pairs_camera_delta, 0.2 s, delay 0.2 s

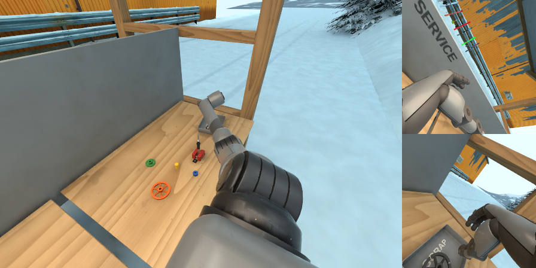R 73 -171 1004, 0 50 87, 11 -86 49, 45, tips 17 16 124, 26 78 124, 6 78 125, -13 40 67. L -577 148 -53, 18 -71 68, 93 -10 -34, 96, tips 17 13 122, 29 -106 123, 6 -107 125, -18 -107 121. Base. Head -62 41. Camera 706, 0 -76 -65

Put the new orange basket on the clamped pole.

R: position x=-45 y=+46 z=-66 rotation rx=+2.0 ry=-5.0 rz=-6.1 grip=+33 thumb thumb_x=+0 thumb_y=-17 thumb_z=+0 index index_x=+2 index_y=+16 index_z=+0 middle middle_x=+0 middle_y=+16 middle_z=+0 ring ring_x=+0 ring_y=+0 ring_z=+0 | L: position x=+0 y=+0 z=-1 thumb thumb_x=+0 thumb_y=+0 thumb_z=+0 | base forward=+0 left=+0 turn_left=+0.0
